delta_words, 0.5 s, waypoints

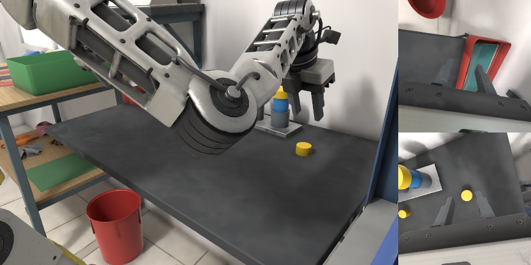R 224 232 610, 29 93 24, 64 0 -77, 43. L -301 229 984, 33 88 34, 62 -47 63, 45. Base. Camera 335, -2 41 91, 100 4 0

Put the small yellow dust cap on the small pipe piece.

R down 85 tipaway 0 L right 0 B500500500
